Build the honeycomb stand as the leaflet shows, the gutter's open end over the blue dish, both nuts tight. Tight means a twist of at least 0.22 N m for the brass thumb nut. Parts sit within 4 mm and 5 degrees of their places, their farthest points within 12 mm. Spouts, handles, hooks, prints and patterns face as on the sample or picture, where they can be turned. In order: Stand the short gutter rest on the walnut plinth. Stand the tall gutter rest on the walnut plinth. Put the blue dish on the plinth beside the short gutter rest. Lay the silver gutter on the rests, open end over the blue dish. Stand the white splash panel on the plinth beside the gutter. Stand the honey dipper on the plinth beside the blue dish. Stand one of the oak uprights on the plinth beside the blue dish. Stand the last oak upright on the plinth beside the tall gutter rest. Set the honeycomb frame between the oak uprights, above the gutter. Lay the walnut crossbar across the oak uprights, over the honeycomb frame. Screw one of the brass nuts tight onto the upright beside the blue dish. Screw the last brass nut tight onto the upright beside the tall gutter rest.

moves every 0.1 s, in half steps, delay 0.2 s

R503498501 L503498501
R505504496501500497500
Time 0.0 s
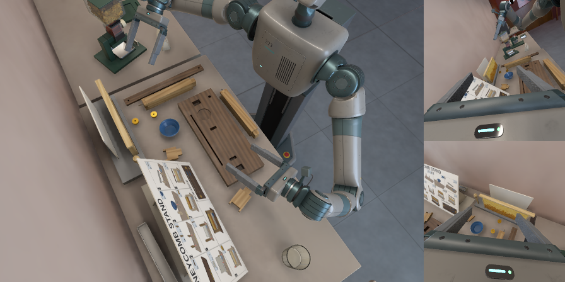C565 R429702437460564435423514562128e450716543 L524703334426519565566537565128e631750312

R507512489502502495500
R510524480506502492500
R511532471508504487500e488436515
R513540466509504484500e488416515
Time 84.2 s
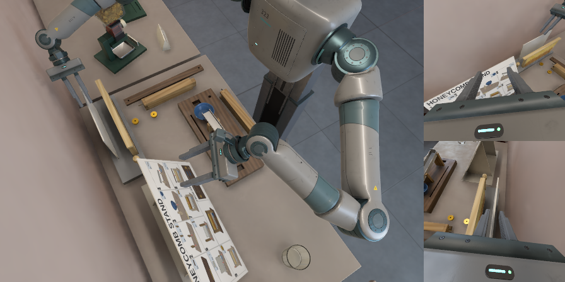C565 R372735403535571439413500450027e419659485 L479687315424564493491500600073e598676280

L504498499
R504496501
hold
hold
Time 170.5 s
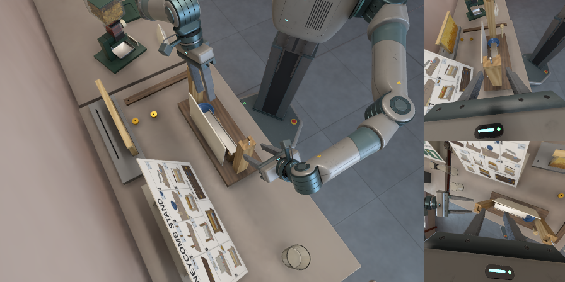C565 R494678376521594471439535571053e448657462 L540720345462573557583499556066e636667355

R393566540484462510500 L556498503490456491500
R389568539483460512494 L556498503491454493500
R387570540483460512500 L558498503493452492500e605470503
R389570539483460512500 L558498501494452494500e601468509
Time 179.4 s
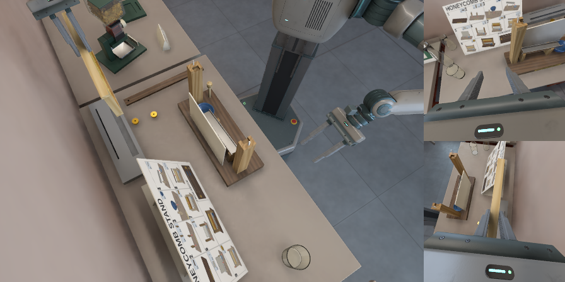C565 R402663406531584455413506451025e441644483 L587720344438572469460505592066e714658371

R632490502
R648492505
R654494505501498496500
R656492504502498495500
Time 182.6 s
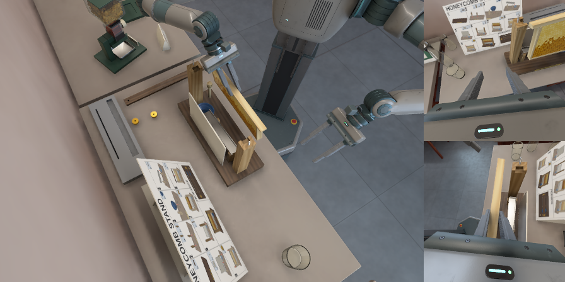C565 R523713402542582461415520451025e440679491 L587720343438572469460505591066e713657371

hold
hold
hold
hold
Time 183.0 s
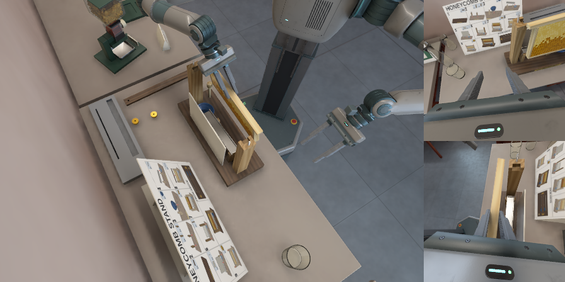C565 R521714402541582461415520451025e440679492 L587720343438572469460505591066e713657371

hold
R501492504501500497500
R501494504
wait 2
R494492502
R486492496
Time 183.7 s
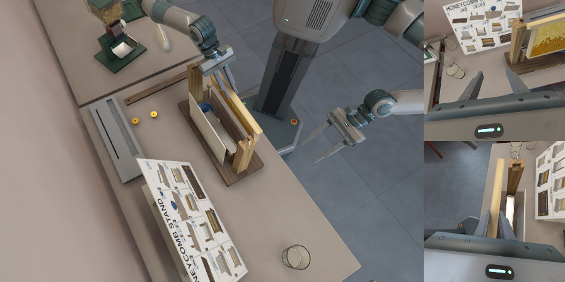C565 R521715402542582462415521452025e440679491 L587720343438572469460505591066e713657371

R473492488
R461492480499502496500
R453494476
R451492475
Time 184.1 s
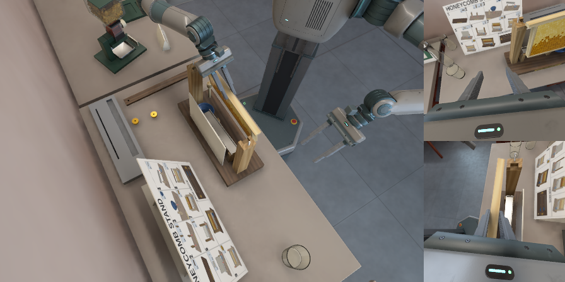C565 R518714400542582462415521451025e440679492 L587720343438572469460505591066e713657371

R459492480
R469492485
hold
R493492498
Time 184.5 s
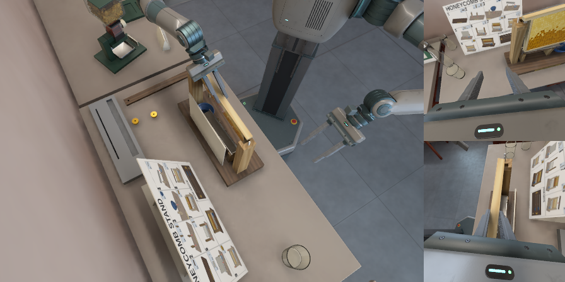C565 R511715396543582462415522452025e440679494 L587720343438572469460505591066e713657371

hold
hold
hold
R501494504
R501500504
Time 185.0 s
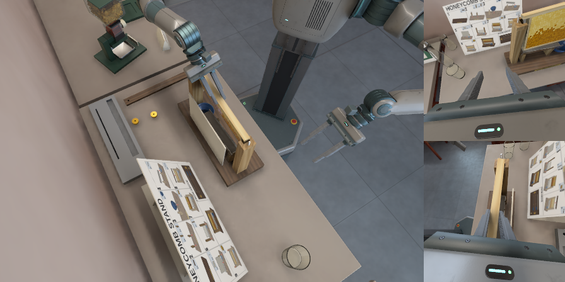C565 R509715395542582461415521452025e440679494 L587720343438572469460505591066e713657371

R503504503
R503508503
R501506502
R498504501
R496500499499498503500
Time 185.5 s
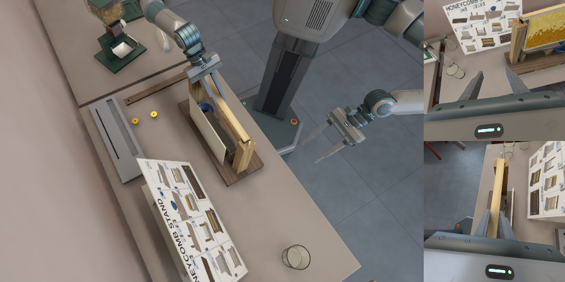C565 R510716395542582461415521452025e440680494 L587720343438572469460505591066e713657371

R496498501493498511500
R499498503488500521500
R504498505484500527500
R504498505483500525500
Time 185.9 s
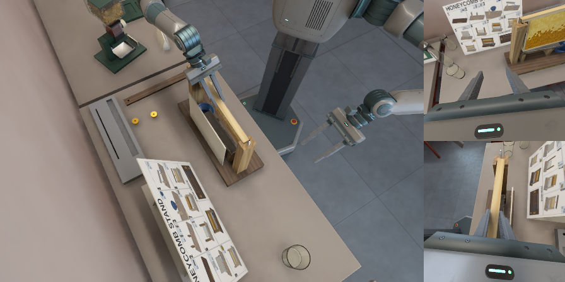C565 R509718395540583460414517451025e440680494 L587720343438572469460505591066e713657371

R506500504489498517500
R503504503
R501506504
R501508504e502502499
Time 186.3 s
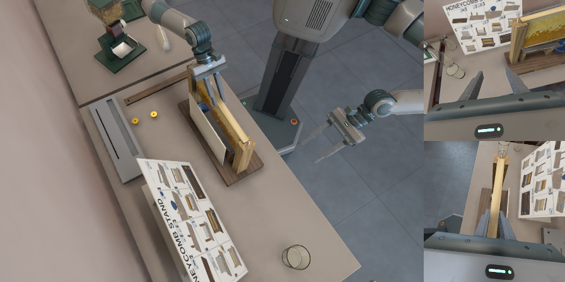C565 R509719395528584453413502451025e440680493 L587720343438572469460505591066e713657371

R501508504
R502508506
R502512506
R501494502
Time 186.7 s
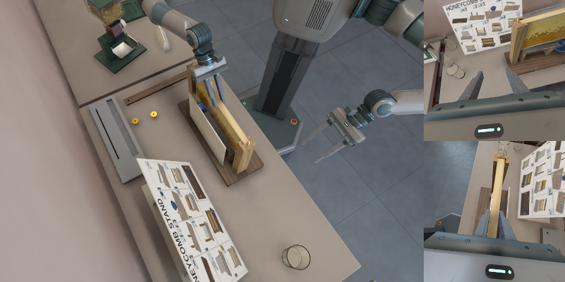C565 R509721395528584453413501450025e440680493 L587720343438572469460505591066e713657371

R501494502
hold
hold
hold
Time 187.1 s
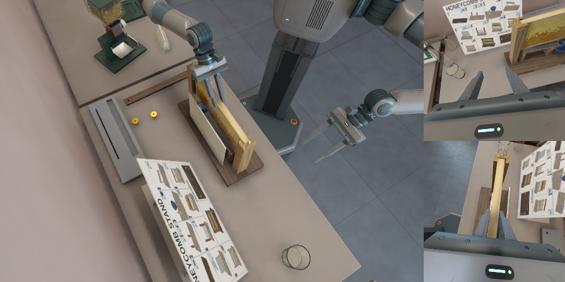C565 R509721395528584453413501450025e440680493 L587720343438572469460505591066e713657371

hold
R501494504500500500512
R501498504501502502500
hold
hold
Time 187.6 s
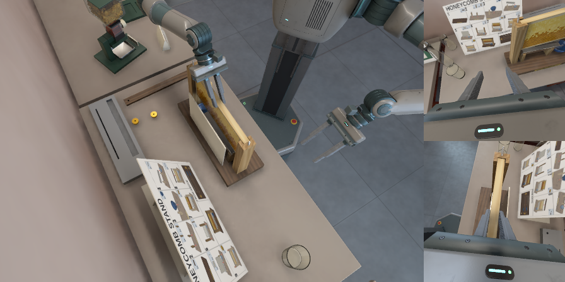C565 R509720395528584453413501450037e440680493 L587720343438572469460505591066e713657371

R501502502500500500500
R499494504
R497484510
R493464517
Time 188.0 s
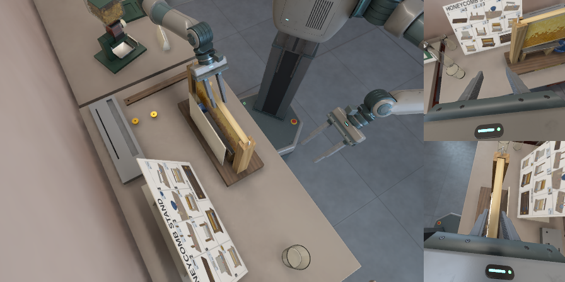C565 R509720395527584453413501451037e440680493 L588720343438572469460505591066e713657371

R488446526
R487440528
R487446524
R493464517
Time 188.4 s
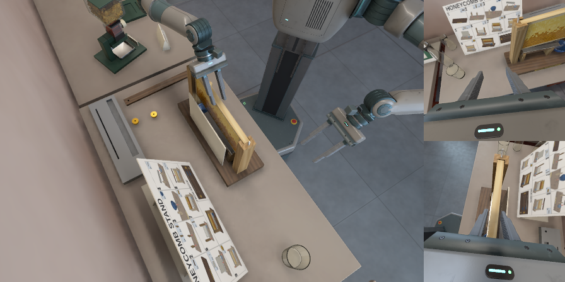C565 R508715397527584453413501451037e439677496 L588720343438572469460505591066e713657371

R497480510
hold
hold
hold
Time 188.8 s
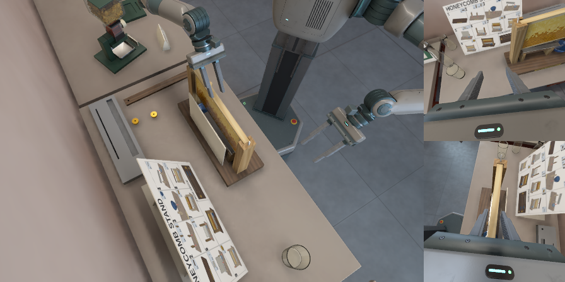C565 R506710400527584453413501451037e439675497 L588720344438572469460505591066e713657371

hold
R501496502 L501502502
Re499504496 L501510502e496512499
Re499512492 L501522502e497524499
Re499520490 L501532502e497536499
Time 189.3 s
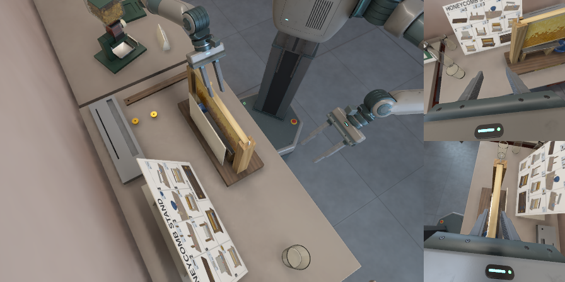C565 R506709400527584453413501451037e439674497 L587720343438572469460505591066e713658371

Re500526487 L501540502e497542499
Re500526487 L501544502e497546499
Re500526487 L501548504e497546497
Re500524487 L501548504e496546499
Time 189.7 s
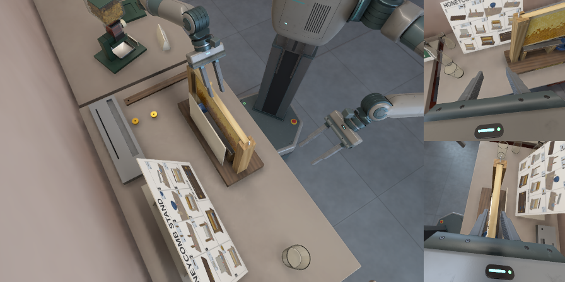C565 R506709400527584453413501451037e439678496 L587727343438572469460505591066e713664371

Re499524485 L501546504e496544499
Re498528484 L501540502e499546496
R501500502e501528485 L501532502e498540501
Re500522489 L501522502e498532501
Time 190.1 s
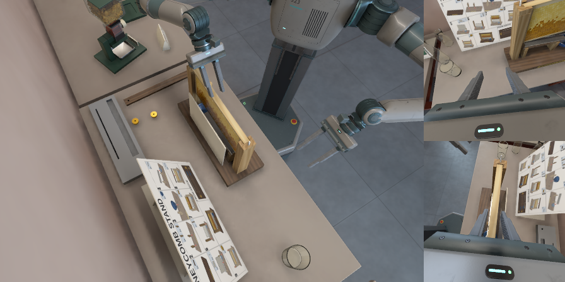C565 R506709400527584453413501451037e438681494 L587734344438572469460505591066e713671371

Le497516499
hold
hold
hold
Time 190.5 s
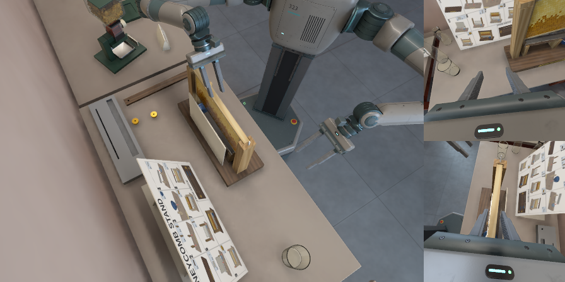C565 R506709400527584453413501451037e438684493 L588737343438572469460505591066e713675371

hold
R493496511501496502500
R482494521501492502500
R462488541502484506500
R442484559505476507500
R422480579505468509500
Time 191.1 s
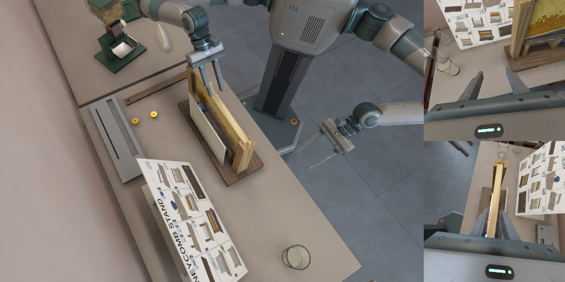C565 R505709401528584454414500449037e438684494 L587737343438572469460504591066e713675371

R407478592507462508500
R400480601507458508500
R397486604507458508500e502480601
R395492605505456509500
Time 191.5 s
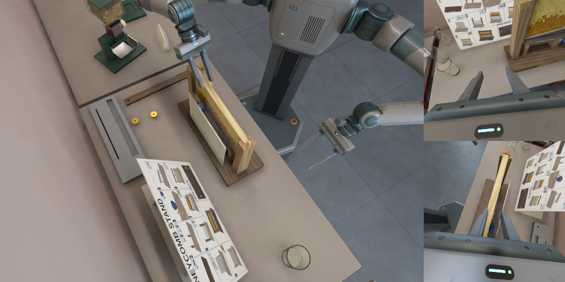C565 R492706413531587462425498434037e437681511 L587737344438572469460505592066e713675371

R395496605505456509524
R395498605506454506500
R395500605506454506500
R397506604506454504500
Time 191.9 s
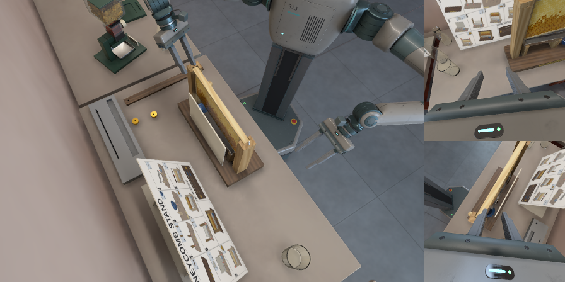C565 R477705428535589471440497420058e438679524 L587737344438572469460505591066e713675371

R401514599506456504500
R414536588505456502500
R429560574504456501500
R443592560504454501500
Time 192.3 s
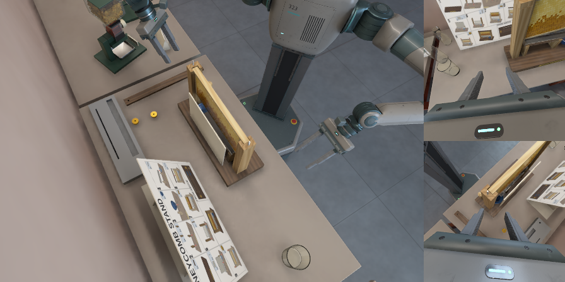C565 R459706446539591484464499407061e440677536 L587737344438572469460505591066e713675371

R456614550504454499500
R464628542504454499500
R468634541503456497500
R470636540503456497500
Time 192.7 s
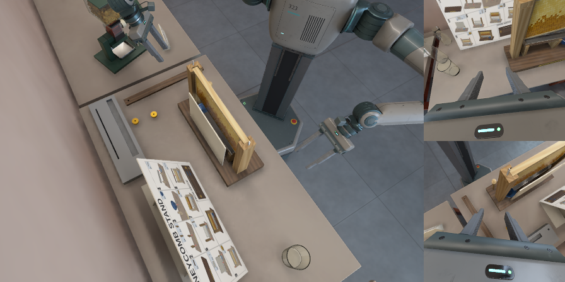C565 R449721455543590496489501401061e441679539 L587737344438572469460505591066e713675371

R470638540502456495500
R469636539502456495500
R468636537502456493500e493534462
R468636537501456491500e494538458
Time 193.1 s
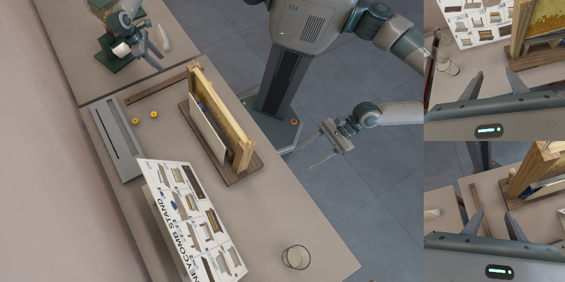C565 R444743461545589508513502401061e441683536 L587737344438572469460505591066e713675371

R468634537501456491500e496548453
R472626535500460489500e498554452
R476612534501464491500e498550452
R481586526500472494500e499540462
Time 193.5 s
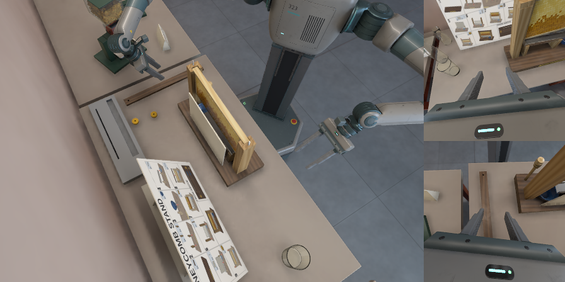C565 R438765467547586520537502407061e440690530 L587737344438572469460505591066e713674371

R487556517501480496500
R495530510
hold
hold
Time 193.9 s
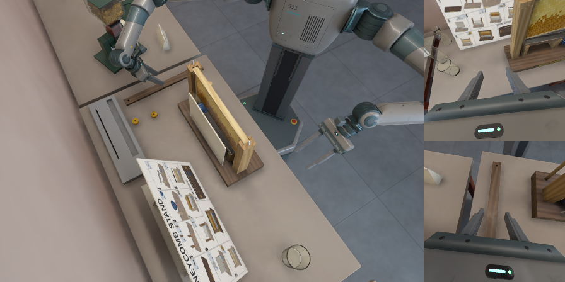C565 R435779471547584527551500414061e440696525 L587737344438572469460505591066e713675371

hold
hold
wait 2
R502498499
hold
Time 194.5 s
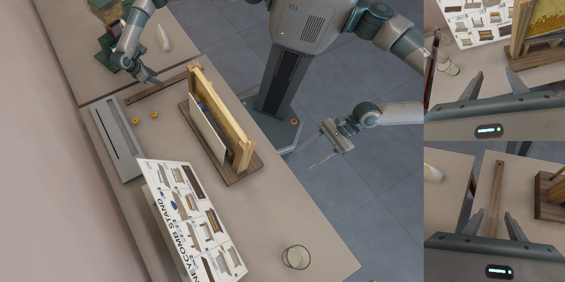C565 R435780471547584528552500414061e440696525 L587737344438572469460505591066e713675371

hold
R505506502
R510514505
R517532511
R522544514
R525550517
R524550515
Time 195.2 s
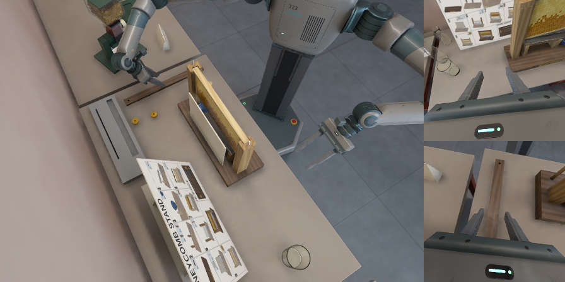C565 R436783472547584528552500414061e440697525 L587737344438572469460505591066e713675371

R521540512
R516530509
hold
hold
